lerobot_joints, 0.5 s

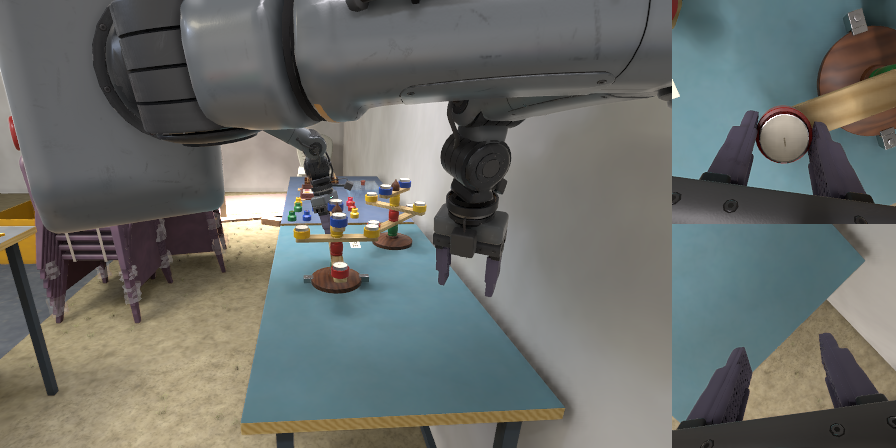R joints 97 55 -104 126 -71 -12 -46, 432 -217 1053, 23 10 -97, 42 -91 0, 62. L joints 84 46 -117 58 -48 24 -129, 598 414 911, 14 -25 -96, -86 -50 0, 46. Torso joints 512. Base. Camera -52 -558 1336, 53 78 -33, 83 -56 1
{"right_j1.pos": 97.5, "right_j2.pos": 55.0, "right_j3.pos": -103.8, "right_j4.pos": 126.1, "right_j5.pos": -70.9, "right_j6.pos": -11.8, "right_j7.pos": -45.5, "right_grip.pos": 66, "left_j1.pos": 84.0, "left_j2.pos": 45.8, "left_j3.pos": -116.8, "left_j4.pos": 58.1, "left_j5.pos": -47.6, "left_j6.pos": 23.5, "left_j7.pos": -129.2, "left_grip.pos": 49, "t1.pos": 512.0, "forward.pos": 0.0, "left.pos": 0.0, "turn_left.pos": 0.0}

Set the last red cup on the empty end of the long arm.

{"right_j1.pos": 97.6, "right_j2.pos": 55.1, "right_j3.pos": -103.8, "right_j4.pos": 126.2, "right_j5.pos": -71.0, "right_j6.pos": -11.7, "right_j7.pos": -45.5, "right_grip.pos": 66, "left_j1.pos": 83.6, "left_j2.pos": 45.6, "left_j3.pos": -116.9, "left_j4.pos": 57.9, "left_j5.pos": -47.2, "left_j6.pos": 23.3, "left_j7.pos": -129.2, "left_grip.pos": 33, "t1.pos": 511.4, "forward.pos": 0.1, "left.pos": 0.1, "turn_left.pos": 0.0}
